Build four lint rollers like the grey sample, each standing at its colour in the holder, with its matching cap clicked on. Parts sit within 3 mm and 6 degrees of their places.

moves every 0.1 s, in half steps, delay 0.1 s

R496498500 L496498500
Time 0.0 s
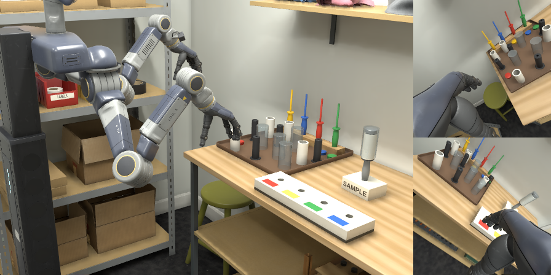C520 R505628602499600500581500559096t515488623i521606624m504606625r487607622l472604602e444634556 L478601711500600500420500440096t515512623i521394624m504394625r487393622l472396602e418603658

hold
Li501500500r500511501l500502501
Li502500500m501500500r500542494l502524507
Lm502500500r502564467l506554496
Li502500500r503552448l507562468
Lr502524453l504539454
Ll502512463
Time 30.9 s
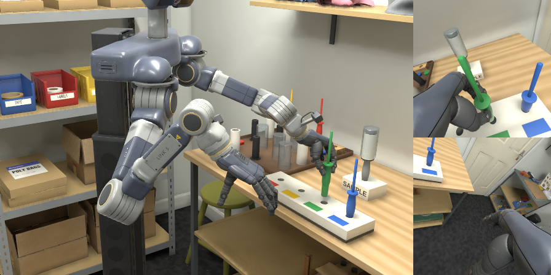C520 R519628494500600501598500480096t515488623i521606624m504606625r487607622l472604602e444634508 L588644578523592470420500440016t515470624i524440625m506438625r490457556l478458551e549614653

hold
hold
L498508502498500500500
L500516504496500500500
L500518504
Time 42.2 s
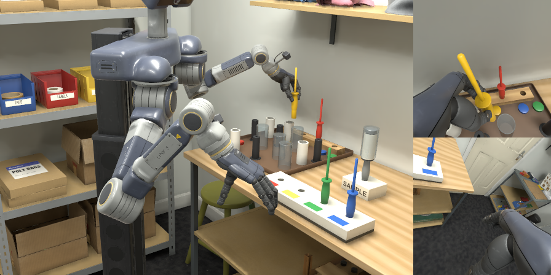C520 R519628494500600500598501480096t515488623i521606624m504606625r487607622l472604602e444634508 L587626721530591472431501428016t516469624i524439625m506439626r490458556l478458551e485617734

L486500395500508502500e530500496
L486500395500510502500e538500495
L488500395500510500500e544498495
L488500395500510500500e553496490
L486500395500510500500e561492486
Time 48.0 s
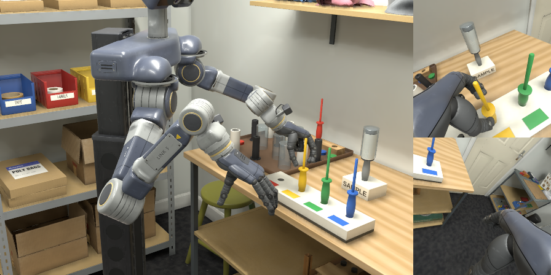C520 R519628494500600500598501480096t515488623i521606624m504606625r487607622l472604602e444634508 L574642600519593467411502455044t515483625i523423626m506424625r490460565l479461559e548615679

L503396514r500500501e526418500
L508404529e520396529
L518430559500496500500e502404562
L526458586500490500500e484418587
Re500498500 L529480600498488500500e467434603
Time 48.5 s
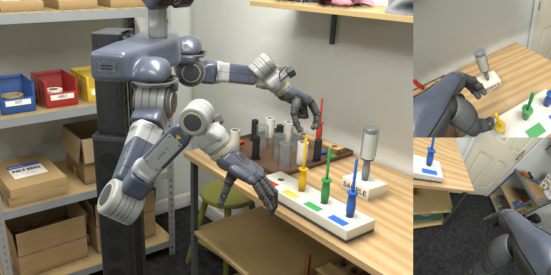C520 R519628493500600501598501480096t515488623i521606624m504606625r487607622l472604602e444634508 L577617606519593468411502454044t515483625i523423626m506424625r490460566l479461560e553593684

L531494602498490500500e457468597
L531498602498490500500e454498590
L531500602498488500500e450512580
L531498600500486498500e447510572
L531498600500486498500e445512566
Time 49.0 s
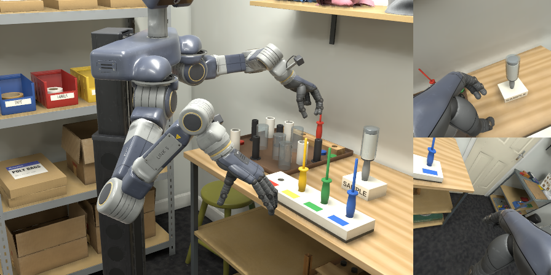C520 R519628494500600500598500480096t515488623i521606624m504606625r487607622l472604602e444634508 L586614634522592468417501444044t515483625i523423626m506424625r490460566l479461560e541586710

L531498602498488500500e444518556
L531500602498486500500e444516552
L531498600500486498500e447512544
L531498600500486498500
L531498600498486498500
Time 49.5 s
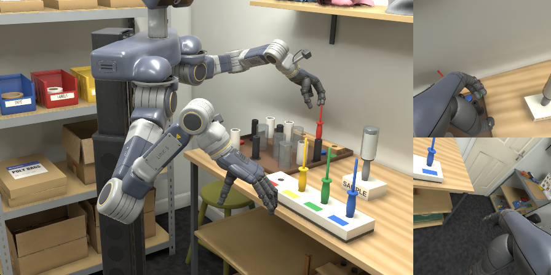C520 R519628494500600500598500480096t515488623i521606624m504606625r487607622l472604602e444634508 L596614664527592471425501433044t515483625i523423626m506424625r490460566l479461560e523590728

L531498600498486498500
L531500600500486500500
L531498600500486500500
L531498600500486498500e475504512
L529498600500488498500e475502512
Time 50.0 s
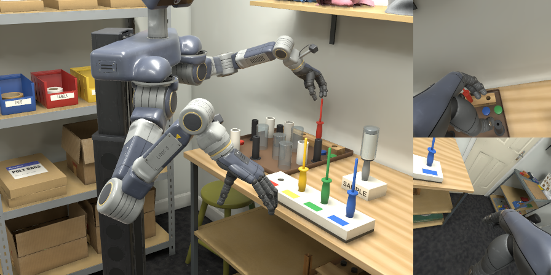C520 R519628494500600500598500480096t515488623i521606624m504606625r487607622l472604602e444634508 L605614690531591473434500425044t515483625i523423626m506424625r490460566l479461560e515594732

L529498600500488498500e481500509
L531502598500488498500e490500505
L531512596500488498500e498506500
L528528588498488498500e500516498
L519558563e492530499
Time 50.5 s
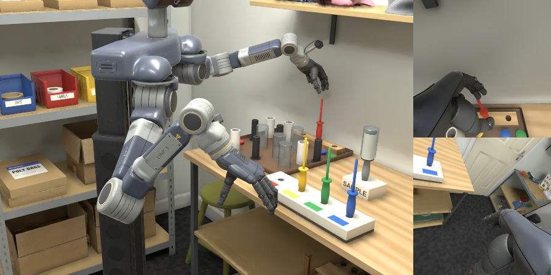C520 R519628494500600500598500480096t515488623i521606624m504606625r487607622l472604602e444634508 L614615717534591476443500418044t515483625i523423626m506424625r490460566l479461560e511595734

L509586535e490542497
L503598516
L498598504
L498584498
L498568498e495530492
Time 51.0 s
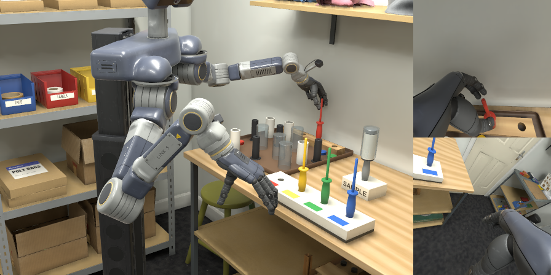C520 R519628494500600500598500480096t515488623i521606624m504606625r487607622l472604602e444634508 L617638727535591476445500417044t515483625i523423626m506424625r490460566l479461560e508607733

L498548498
L498528500
L498512498
L498504498
hold
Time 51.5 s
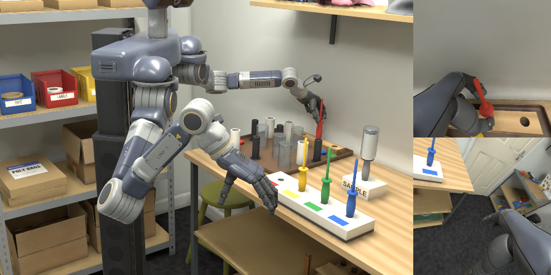C520 R519628494500600500598500480096t515488623i521606624m504606625r487607622l472604602e444634507 L617650727536590476445500416044t515483625i523423626m506424625r490460566l479461560e506612731

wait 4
L498496498
hold
hold
hold
L496508500t500494500i500505500m500505500
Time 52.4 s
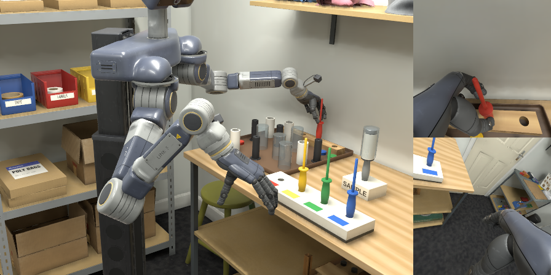C520 R519628494500600500598500480096t515488623i521606624m504606625r487607622l472604602e444634507 L617649727536590476445500416044t515483625i523423626m506424625r490460566l479461560e507612731

L496518500
L498524500i500505500m500505500
L498526500t500495500i500505500m500505500
L498524500t500495500i500505500m500505500
L498522500t500495500i500506500m500505500
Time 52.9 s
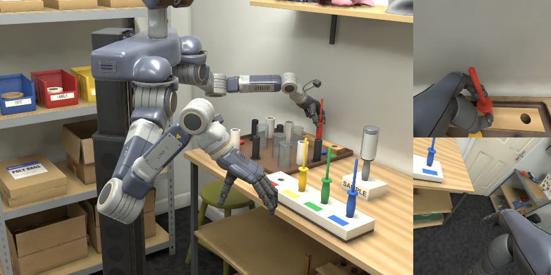C520 R519628494500600500598501480096t515488623i521606624m504606625r487607622l472604602e444634507 L617655727536590476445500416030t515476625i523430626m506431625r490460566l479461560e506615730

L498520500t500495500i500506500m500505500
L498516500t500495500i500506500m500505500e502500498
L498508500t500495500i500506500m500505500
L498504500t500500499i500504500m500499500
Lt500489496i499504498m500503498r500500499l500500499
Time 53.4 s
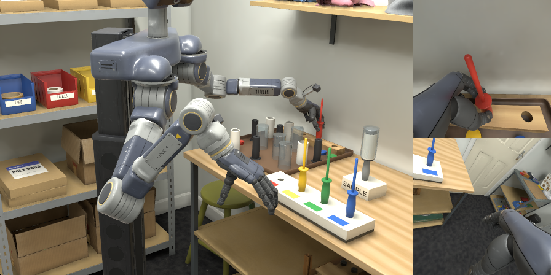C520 R519628494500600500598500480096t515488623i521606624m504606625r487607622l472604602e444634508 L617659727536590477445500416019t516471625i524438626m506437626r490460566l479461560e506617729

Lt501479493i499508496m499508496r500500497l501500497
L498502500t502473490i498512495m499512495
Lt502477492i498511496m499511496r500500497
L496498500t502476491i498512496m500512495r500500497l501500497
L498480500
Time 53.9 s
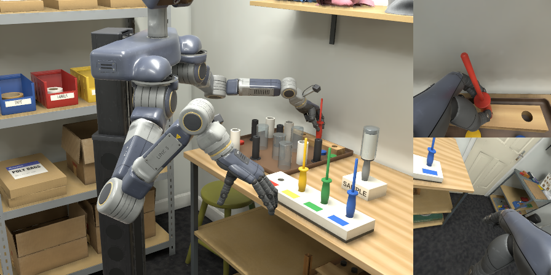C520 R519628494500600500598500480096t515488623i521606624m504606625r487607622l472604602e444634508 L617660727536590477445500416016t515468624i524438625m506437625r490460563l479461557e506617729

L498458500r500500497
L493430490r500500497l500500498
L486416479500502500500e503462516
L472428452500506502500e497468514
L459452427500510502500r500499498l500499499e491486509
